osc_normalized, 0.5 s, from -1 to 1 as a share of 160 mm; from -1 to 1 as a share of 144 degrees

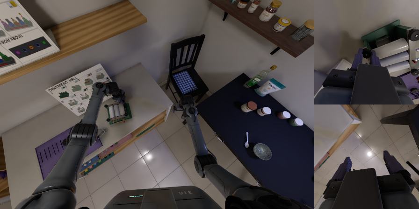R 469 -207 97, 0 0 -100, 0 -100 0, 94. L 581 265 109, 0 0 -100, -93 36 0, 24. Base. Camera 216 -3 920, 36 -2 -93, -6 -100 0

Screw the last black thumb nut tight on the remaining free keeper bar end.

[0.000, 0.000, 0.000, 0.000, 0.000, 0.000, -1.00, 0.002, 0.003, -0.004, 0.001, 0.000, -0.436, 0.65, 0.000, 0.000, 0.000]
